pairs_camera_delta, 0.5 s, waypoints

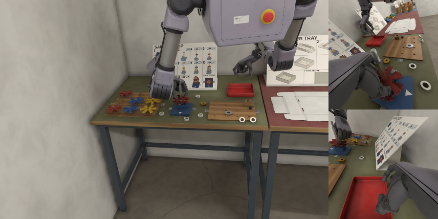R 468 -196 1590, -11 98 14, -79 -17 58, 21, tips 15 22 108, 23 71 109, 5 43 74, -11 40 66, -27 37 59. L 92 -69 1460, 21 96 16, -89 26 -37, 21, tips 15 -21 124, 22 -69 126, 5 -45 63, -12 -43 56, -28 -40 51. Base. Camera 1494, -10 -88 -47

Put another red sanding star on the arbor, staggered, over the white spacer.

R: position x=+0 y=+0 z=+0 grip=+1 thumb thumb_x=-1 thumb_y=-1 thumb_z=+0 index index_x=+0 index_y=+0 index_z=+0 middle middle_x=+0 middle_y=+0 middle_z=+0 ring ring_x=+0 ring_y=+0 ring_z=-1 little little_x=+0 little_y=+0 little_z=+0 | L: position x=-5 y=-17 z=+3 grip=+19 thumb thumb_x=+0 thumb_y=+14 thumb_z=+0 index index_x=+1 index_y=-15 index_z=+0 middle middle_x=+0 middle_y=+2 middle_z=+7 ring ring_x=+0 ring_y=+3 ring_z=+7 little little_x=+0 little_y=+1 little_z=+4 | base forward=+0 left=+0 turn_left=+0.0
